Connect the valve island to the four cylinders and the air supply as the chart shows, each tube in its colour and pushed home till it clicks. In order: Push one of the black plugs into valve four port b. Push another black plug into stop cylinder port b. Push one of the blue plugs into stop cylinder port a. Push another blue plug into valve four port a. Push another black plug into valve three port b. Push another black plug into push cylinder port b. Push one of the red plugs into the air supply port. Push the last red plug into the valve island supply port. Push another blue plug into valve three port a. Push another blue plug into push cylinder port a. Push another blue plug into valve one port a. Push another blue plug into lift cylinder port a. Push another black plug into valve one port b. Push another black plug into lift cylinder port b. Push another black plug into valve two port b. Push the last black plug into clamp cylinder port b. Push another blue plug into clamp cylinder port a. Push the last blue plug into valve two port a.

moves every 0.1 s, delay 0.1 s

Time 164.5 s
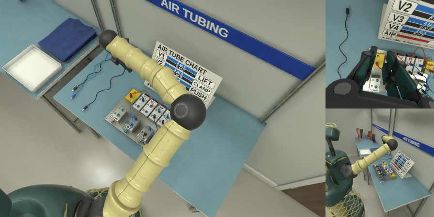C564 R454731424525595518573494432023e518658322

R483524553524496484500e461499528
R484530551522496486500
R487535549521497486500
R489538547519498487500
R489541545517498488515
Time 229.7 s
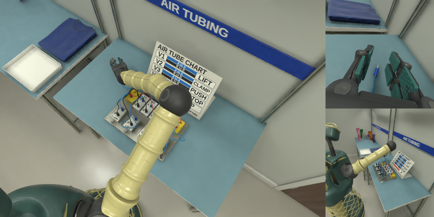C564 R427772457465551579591500541037e509668338

R500516504
R499508501
R499502500
hold
hold
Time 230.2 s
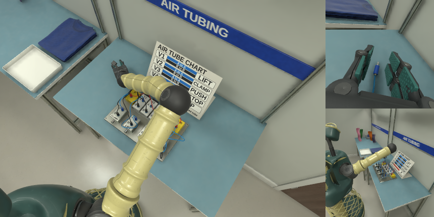C564 R427779459467550580592500539037e510676342

R500505501500501500492
R500511503500502501490
R500517505500502501500
R501519505500502500497
R501517503
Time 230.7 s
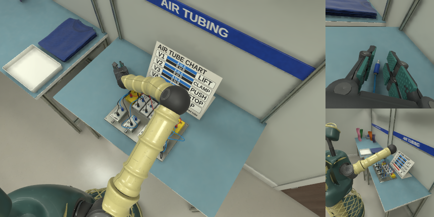C564 R427784461468550581593501536025e510680344

R500514501
R500511500
R500507500
hold
R499502499500500500490
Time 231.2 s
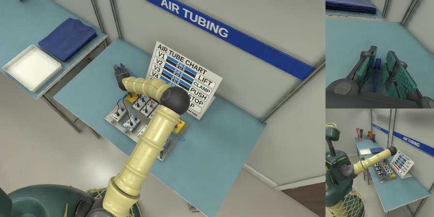C564 R428790461469550581593500536024e510686347

R499502499500500500490
R499502499499500500490
R500501500499500500485
hold
hold
